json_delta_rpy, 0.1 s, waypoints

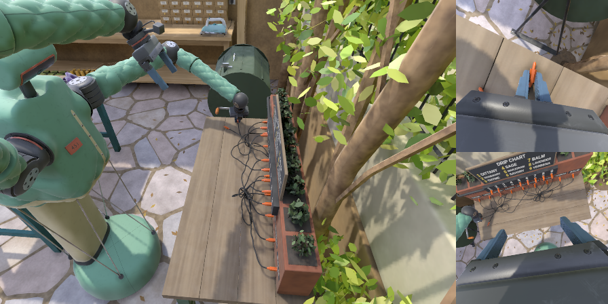R 555 35 1381, 50 0 -87, 1 -100 0, 110. L 760 596 815, -8 38 -92, 98 21 0, 13. Base. Camera 817 -717 1761, -7 73 -68, 100 8 -1

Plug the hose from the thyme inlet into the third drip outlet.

{"right": {"rotation": {"roll": 0.1, "pitch": 0.2, "yaw": 0.6}}, "left": {"position": {"x": 1.7, "y": -19.9, "z": 40.0}, "rotation": {"roll": 0.1, "pitch": 0.1, "yaw": 0.0}, "grip": 0.00}, "base": {"forward": 0.1, "left": 0.0, "turn_left": 0.0}}
